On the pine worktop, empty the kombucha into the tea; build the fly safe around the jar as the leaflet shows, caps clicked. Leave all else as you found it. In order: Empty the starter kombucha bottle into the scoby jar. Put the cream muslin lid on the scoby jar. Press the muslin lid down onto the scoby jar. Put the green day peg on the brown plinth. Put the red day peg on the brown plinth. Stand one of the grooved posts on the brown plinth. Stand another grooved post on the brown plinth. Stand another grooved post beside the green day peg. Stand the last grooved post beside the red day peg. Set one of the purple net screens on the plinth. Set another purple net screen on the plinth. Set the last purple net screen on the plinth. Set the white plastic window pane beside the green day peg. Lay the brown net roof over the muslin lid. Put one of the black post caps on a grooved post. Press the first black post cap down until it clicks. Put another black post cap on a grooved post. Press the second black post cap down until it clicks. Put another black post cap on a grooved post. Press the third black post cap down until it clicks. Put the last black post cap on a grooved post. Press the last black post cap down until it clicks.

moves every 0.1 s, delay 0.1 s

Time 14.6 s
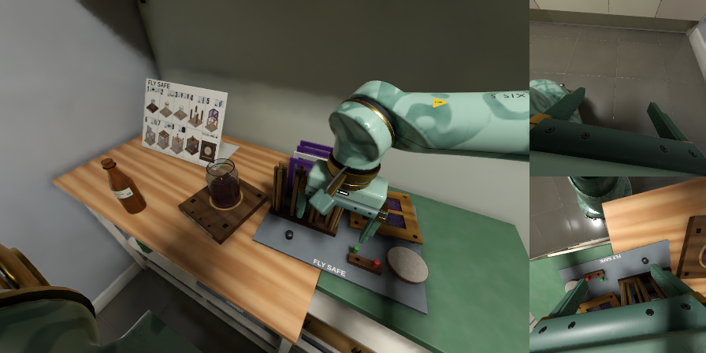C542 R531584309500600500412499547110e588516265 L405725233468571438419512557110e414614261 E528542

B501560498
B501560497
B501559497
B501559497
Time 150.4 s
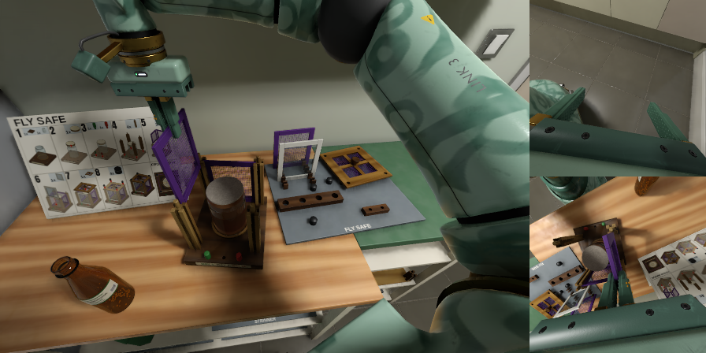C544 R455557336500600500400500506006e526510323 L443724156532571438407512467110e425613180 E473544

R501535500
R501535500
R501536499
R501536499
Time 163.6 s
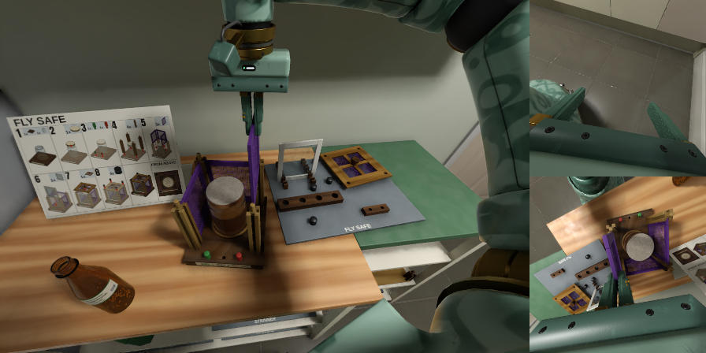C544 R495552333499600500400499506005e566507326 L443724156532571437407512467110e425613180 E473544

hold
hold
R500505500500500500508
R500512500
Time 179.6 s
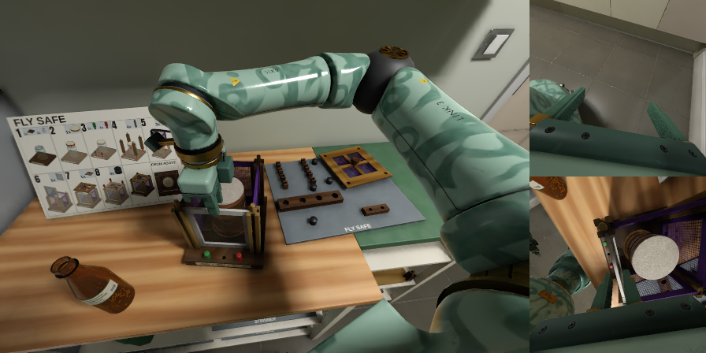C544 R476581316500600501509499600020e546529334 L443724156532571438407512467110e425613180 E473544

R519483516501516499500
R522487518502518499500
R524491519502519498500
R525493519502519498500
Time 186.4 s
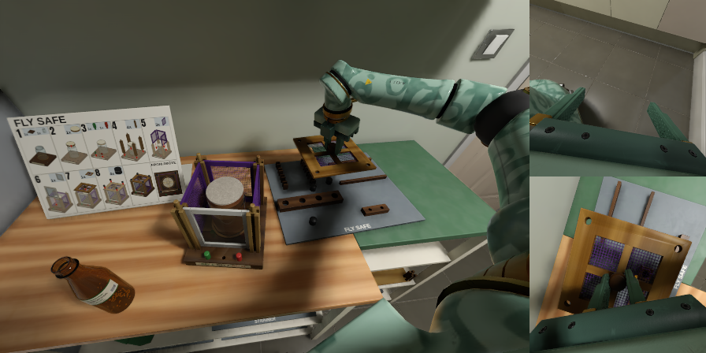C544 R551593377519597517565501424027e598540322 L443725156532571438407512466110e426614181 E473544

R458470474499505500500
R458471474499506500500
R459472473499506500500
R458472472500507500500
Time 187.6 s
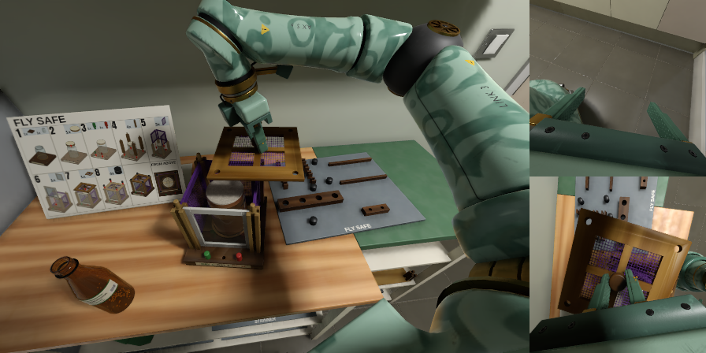C544 R492567343523597512546500411027e551522333 L443724156532571437407512467110e425613180 E473544

R459503480500501500500e460499495
R467508483500501501500
R478512489
R488514494
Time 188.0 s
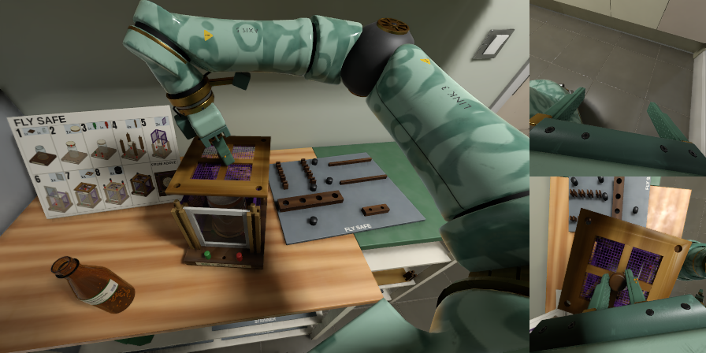C544 R477570336523597512545500411027e537523331 L443725156532571438407512467110e425613180 E473544

R495511498
R499508499
R501503500500500500500
R501501500
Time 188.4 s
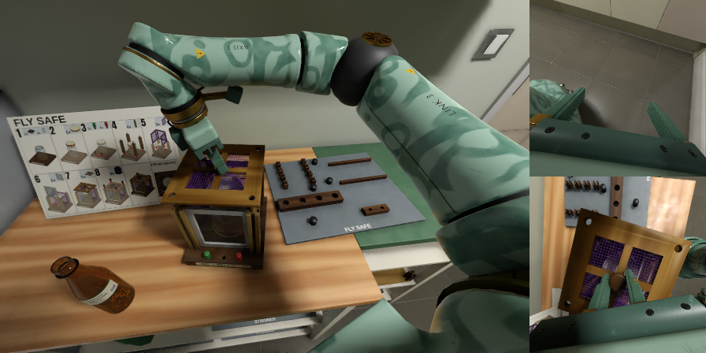C544 R476574335523597512545500411027e536526331 L443724156532571438407512467110e425613180 E473544

hold
hold
hold
hold
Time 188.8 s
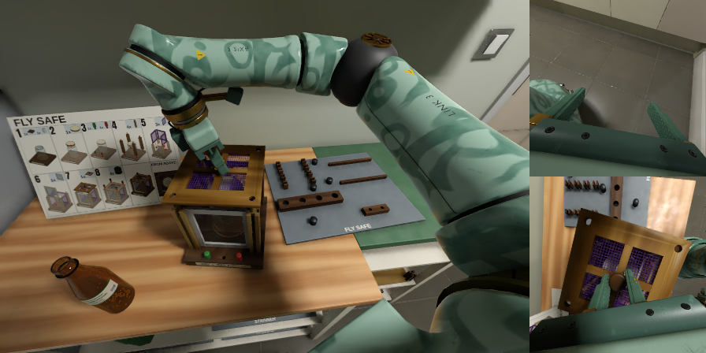C544 R476574335523597512545500411027e536526331 L443724156532571437407512467110e425613180 E473544

hold
R501502499
R501506499
R501507500
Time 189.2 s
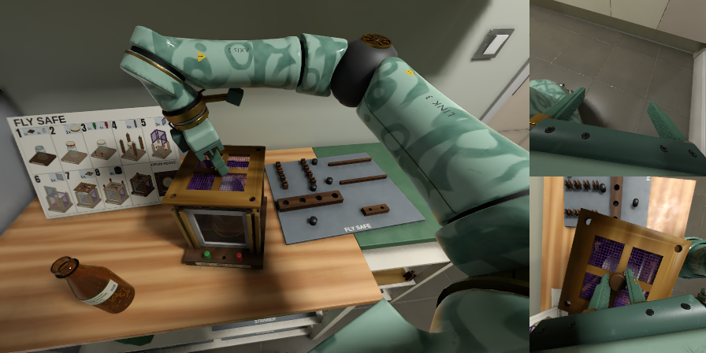C544 R476575335523597512545500411027e536526332 L443725156532571437407512467110e425613180 E473544

R501506500
R500505500
R500505499
hold
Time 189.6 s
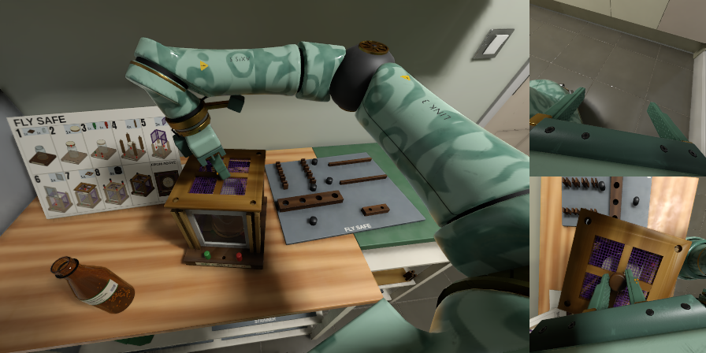C544 R476578335523597512545500411027e536528332 L443724156532571438407512467110e425613180 E473544

hold
hold
R500502500
R500504500
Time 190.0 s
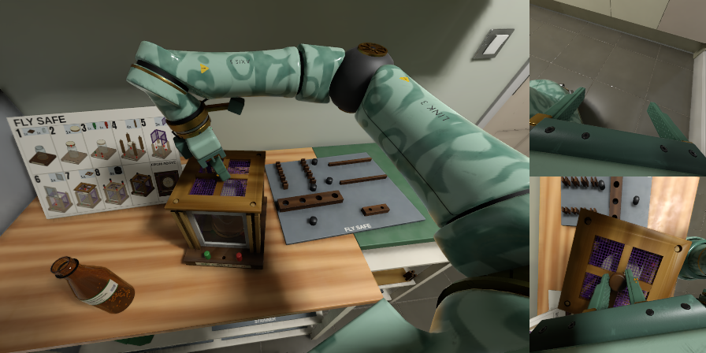C544 R476579335523597512545500411027e536529332 L443725156532571438407512467110e425613180 E473544

R501506500
R501507499
R501507499
R501506499
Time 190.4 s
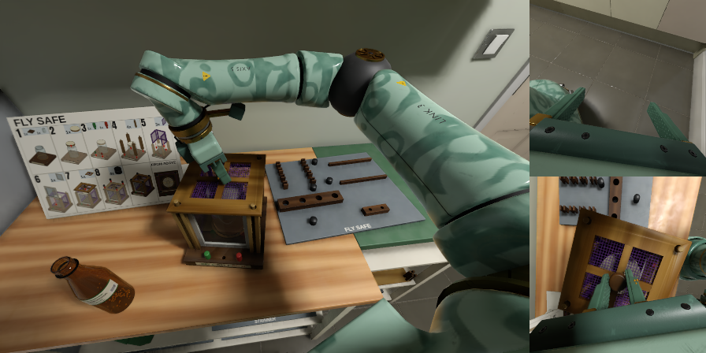C544 R476582335523597512545500411027e536531332 L443724156532571437407512467110e425613180 E473544

hold
R500503500
hold
hold
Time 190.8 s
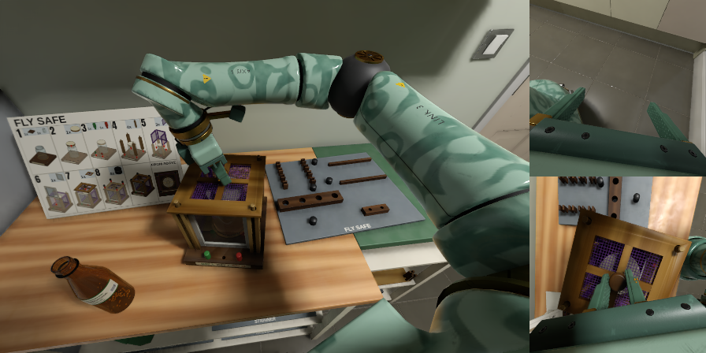C544 R476582335523597512545500411027e536531333 L443725156532571438407512467110e425613180 E473544

R501501500
R501499500500500500519
hold
hold
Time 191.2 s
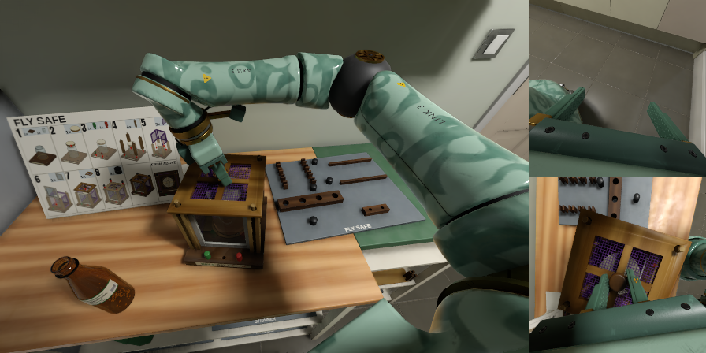C544 R477582335523597512545500411045e536531332 L443724156532571437407512467110e425613180 E473544

R500499499
hold
hold
hold
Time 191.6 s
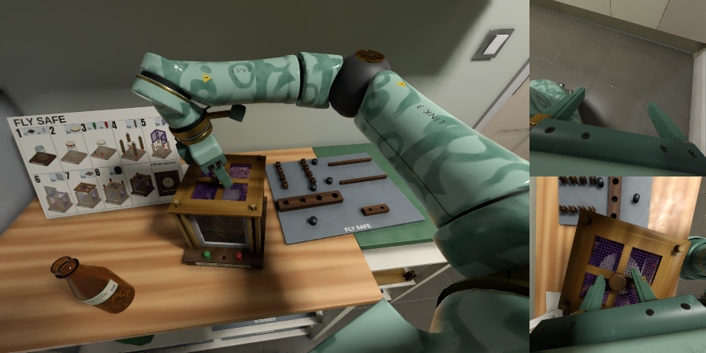C544 R476582335523597512545500411046e536531332 L443724156532571437407512467110e425613180 E473544

R500495500
R500489500
R501481500
R502475500
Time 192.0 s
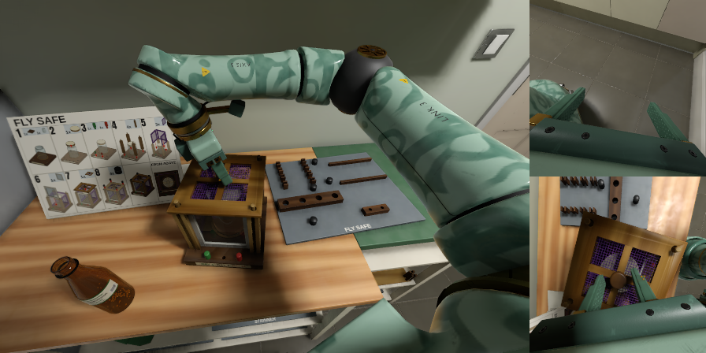C544 R477577335523597512545500411046e536528332 L443724156532571437407512467110e425613180 E473544

R508476501
R516482503500500500489
R529491506499500501500
R540499508
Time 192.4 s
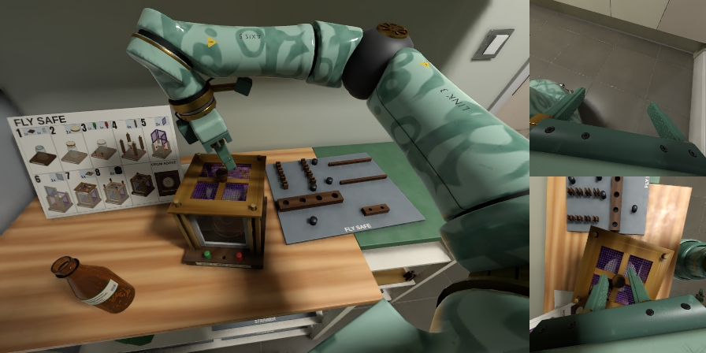C544 R483570336522597511545500411035e544523332 L443725156532571438407513467110e426613180 E473544

R547508509498499502500
R548516508498498503500
R546524507497497505500
R542530507496497506500
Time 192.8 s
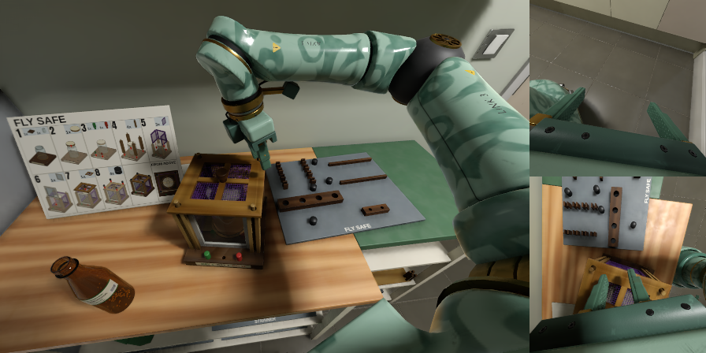C544 R503576340517598509547500412035e566529333 L443725156532571438407512467110e425613180 E473544

R538536505495497507500
R535540503495497508500
R533542499496497507500
R532542497497497506500
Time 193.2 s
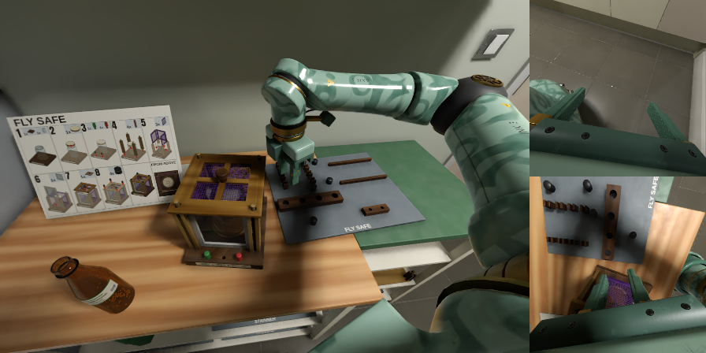C544 R518593341506600504551500414035e586542328 L443724156532571438407512467110e425613180 E473544

R530542494498498504500
R529542492498499503500
R525540491499499502500
R521535491499499501500
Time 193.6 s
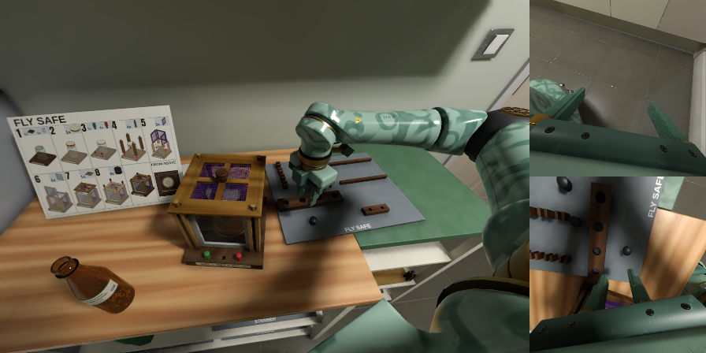C544 R530611338500600501553501415035e599549320 L443724156532571438407512467110e425613180 E473544

R517529493499499501500
R512522495
R507515497
R503509498
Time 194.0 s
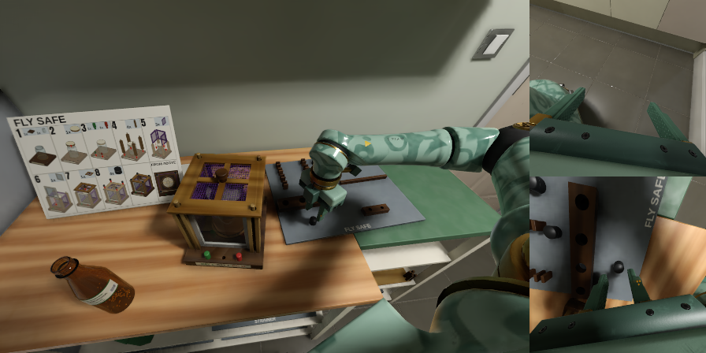C544 R535621336499600500554500416035e604552316 L443724156532571438407512467110e425613180 E473544

R501504500
hold
hold
hold
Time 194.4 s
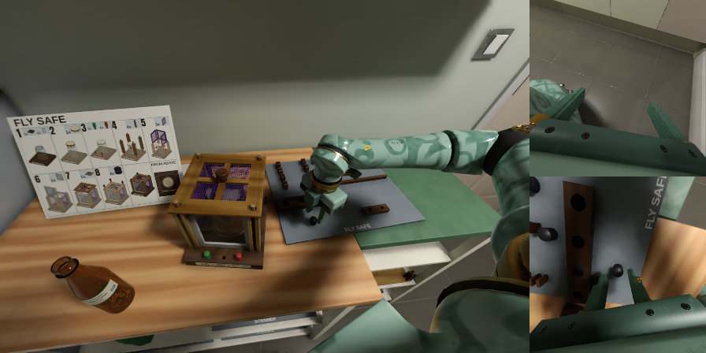C544 R535622336500600500554501416035e604553316 L443724156532571438407512467110e425613180 E473544

hold
R500503499
R500507499
R500513499
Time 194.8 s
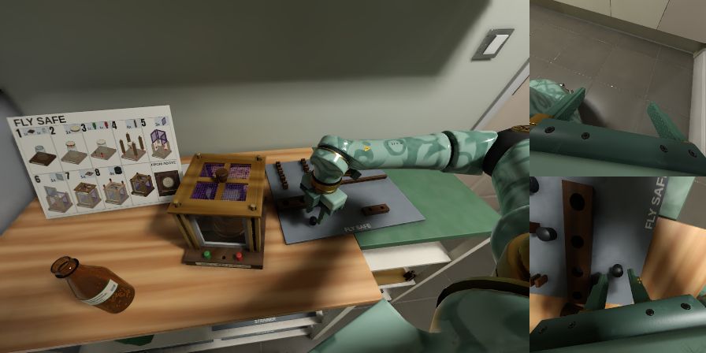C544 R535624336500600500554500416035e604553316 L443725156532571438407512467110e425613180 E473544

R499516500
R500514500
R500509499500500501500
R500504499
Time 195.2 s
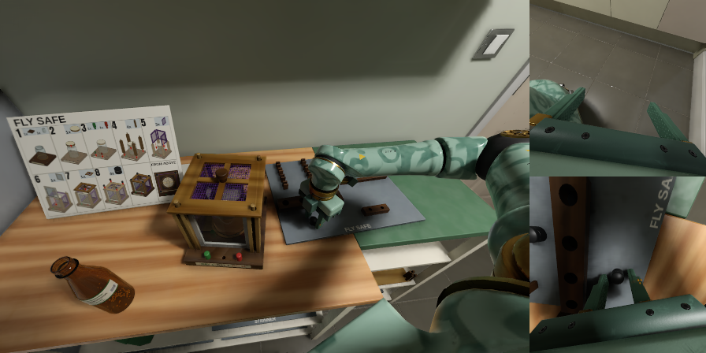C544 R535629336499600500554501416035e603555316 L443724156532571438407512467110e425613180 E473544

hold
hold
R500499500500501500465
hold
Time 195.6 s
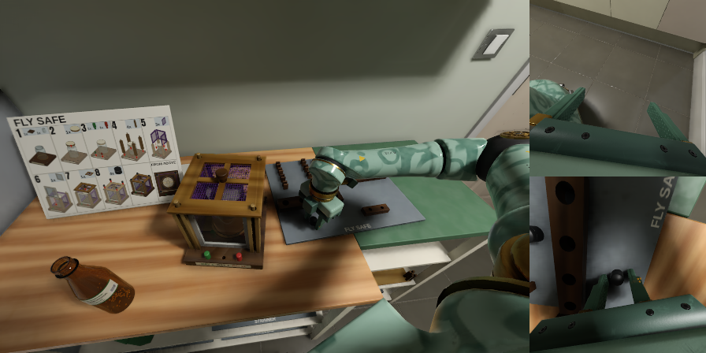C544 R535630336499600500554501416035e603556316 L443724156532571437407512467110e425613180 E473544

R500500500500500500500
hold
hold
hold
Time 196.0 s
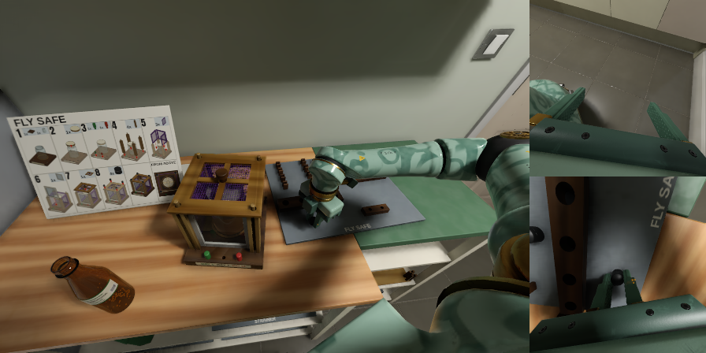C544 R535630336499600500554501416021e603556316 L443725156532571438407512467110e425613180 E473544

R500495500
R500488500
R495479502
R489471504
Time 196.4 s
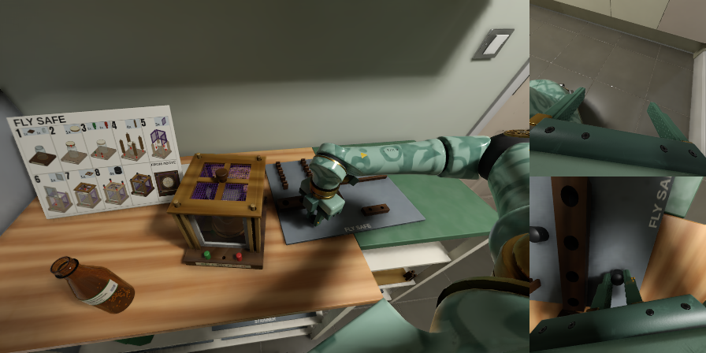C544 R534625336499600500554501416021e603554316 L443724156532571438407512467110e425613180 E473544

R482462507500499500500
R476456509500498500500
R472454510
R470453511500498499500
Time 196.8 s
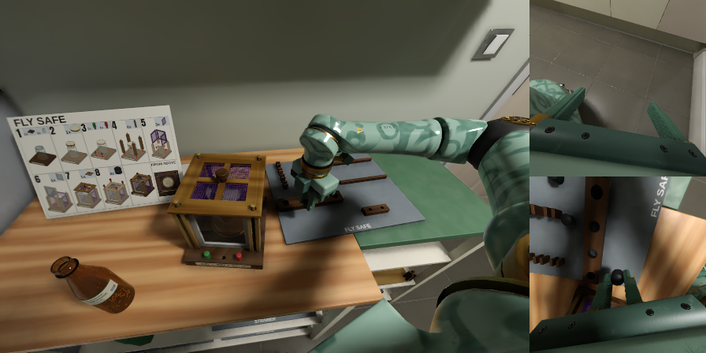C544 R525607340499600500555501417021e596550322 L443724156532571437407512467110e425613180 E473544

R469454511500498500500e471479518
R469455510500498500500
R469455509500498500500
R468458508500497500500
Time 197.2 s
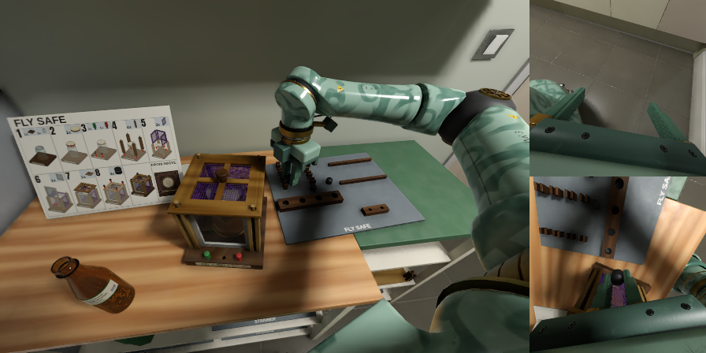C544 R512588344499600500558500419021e583541329 L443725156532571438407512467110e426614181 E473544

R464463508500497500500
R460468506500497500500
R455474506500497500500
R451479506500497501500
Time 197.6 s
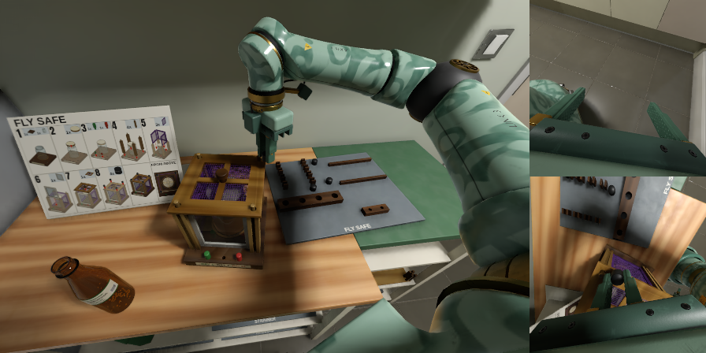C544 R496574347500600499562500421021e566532334 L443725156532571437407512467110e426614181 E473544

R447483506501497501500
R446485506
R447488507501498500500
R449492507
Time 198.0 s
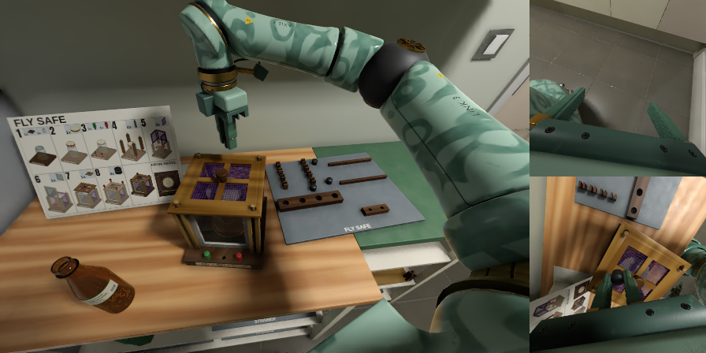C544 R473567350500600499564499424021e543527333 L443725156532571437407512467110e426614180 E473544

R456498507501498501500
R464504506
R477510506
R488514505
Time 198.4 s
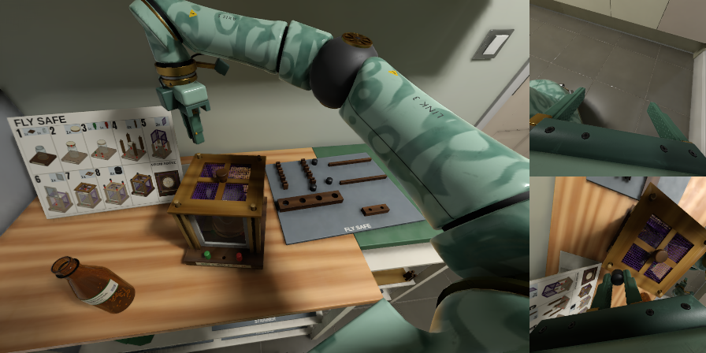C544 R458568352499600499566500425021e525526328 L443725156532571438407512467110e426614181 E473544

R496514504
R499509502500499500500
R500504501
hold
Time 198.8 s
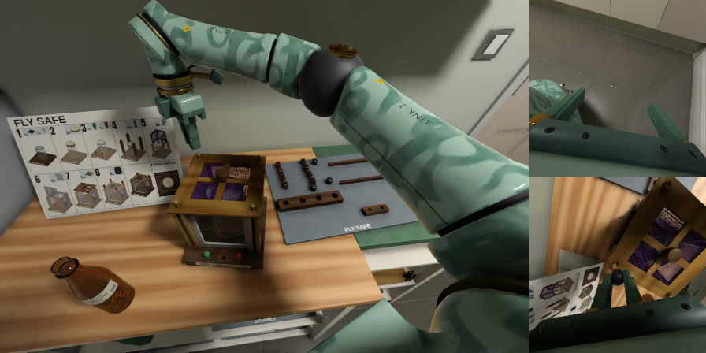C544 R456572353499600499567500425021e524528328 L443725156532571438407512467110e426614180 E473544

hold
hold
hold
hold
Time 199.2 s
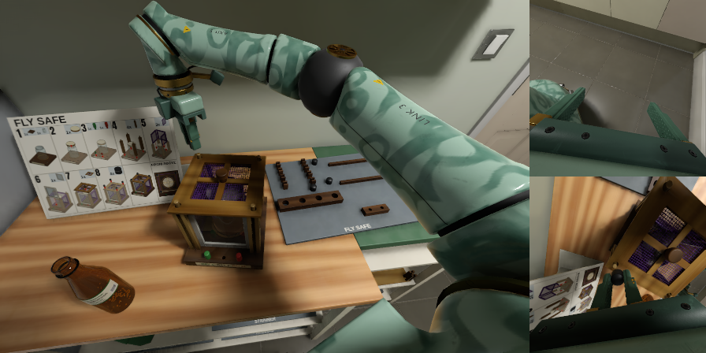C544 R456572353499600499566500425021e524528328 L443725156532571437407512467110e426614180 E473544

hold
R501504501
R501510502
R502514504
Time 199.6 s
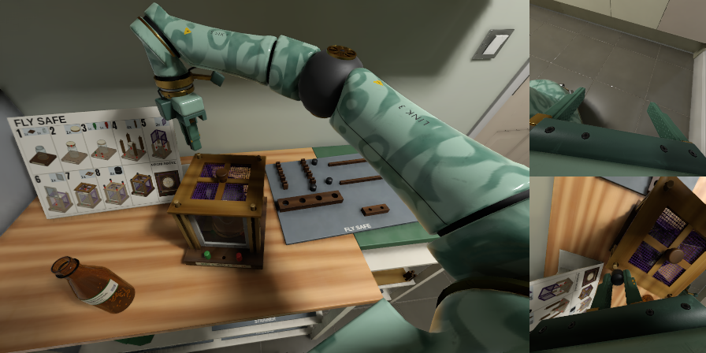C544 R457574354499600499566500425021e524530328 L443725156532571438407512467110e426614181 E473544

R502514504
R501511502
R500507501
R500506500
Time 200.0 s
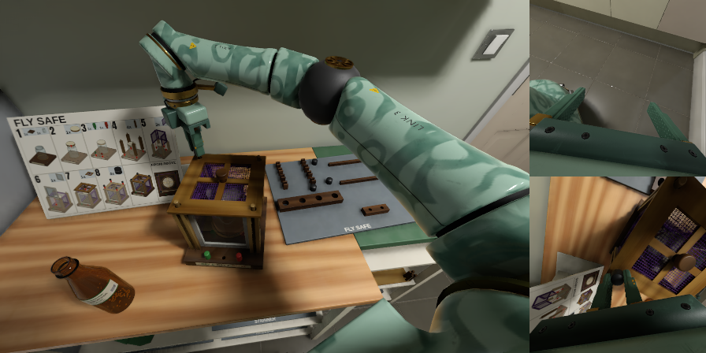C544 R457579355499600499566500425021e524533329 L443725156532571438407512467110e426614180 E473544

R501506500
hold
hold
R500499499
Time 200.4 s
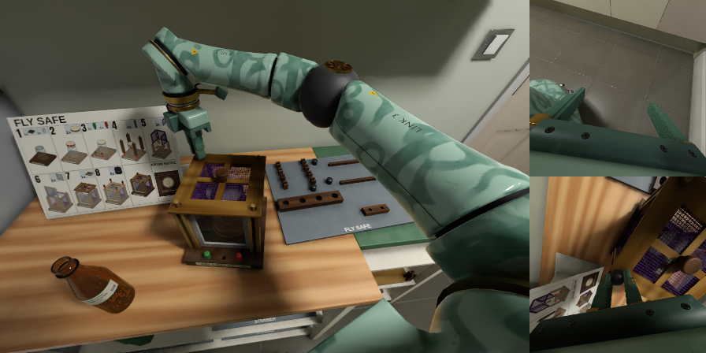C544 R457581355499600499566500425021e525534329 L443725156532571437407512467110e426614180 E473544

hold
hold
hold
R500502500
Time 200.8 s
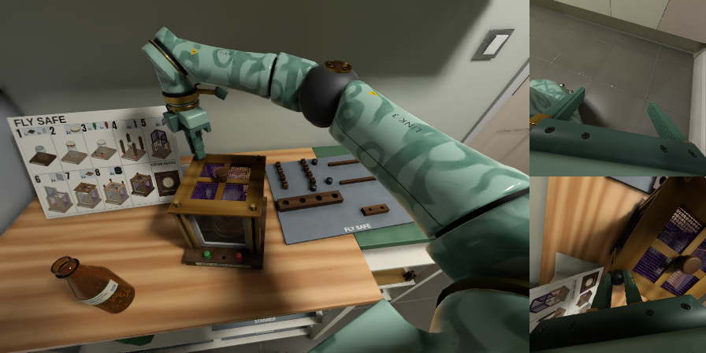C544 R457581355499600499566500425021e525534329 L443725156532571437407512467110e426614180 E473544

R501503500500500500515
hold
hold
R500500499
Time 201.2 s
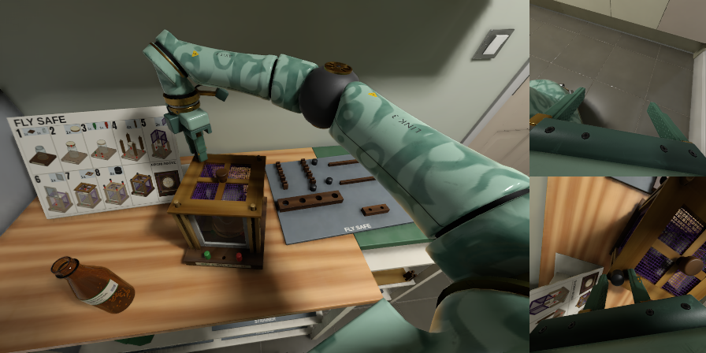C544 R457582355499600499566500425036e525534329 L443725156532571437407512467110e426614180 E473544

R500499499
R500494500
R500489500
R500487500
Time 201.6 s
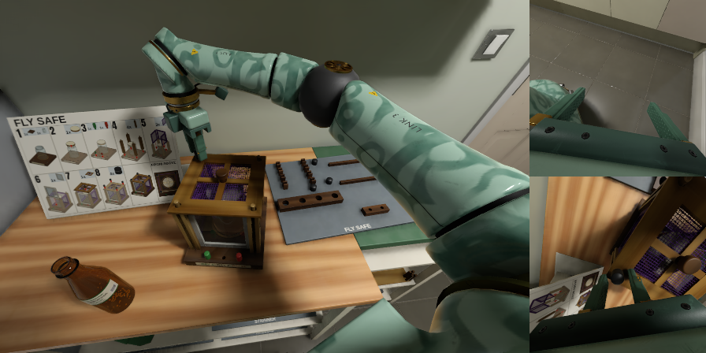C544 R457580355499600499566500425036e525533329 L443725156532571437407512467110e426614180 E473544

R501488500
R501492500
hold
hold
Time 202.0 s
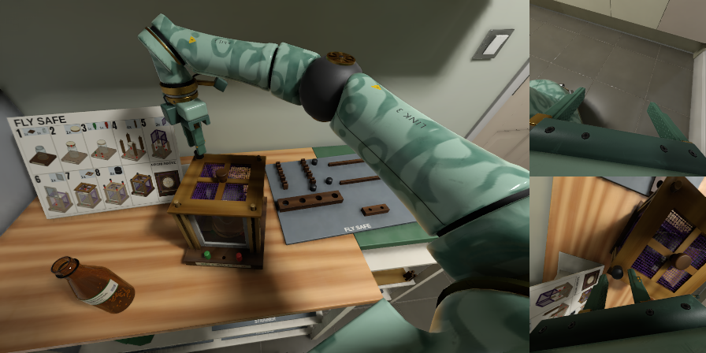C544 R457576355499600499566500425036e525531329 L443725156532571437407512467110e426614180 E473544

R500500500500500500465
hold
hold
hold
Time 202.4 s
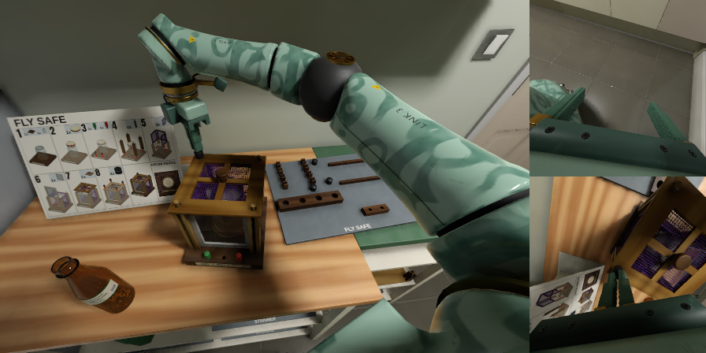C544 R457576355499600499566500425000e524531329 L443725156532571438407512467110e426614180 E473544

R500500499
R500503499
R500506500
R500508500
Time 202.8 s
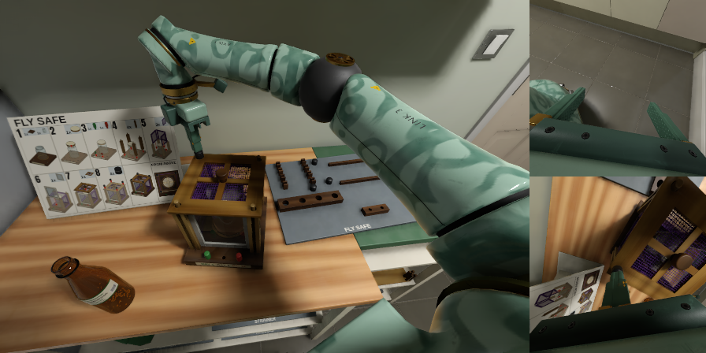C544 R457577355499600499566500425000e524531329 L443725156532571438407512467110e426614181 E473544

R501511500
R501515500
R501518501
hold
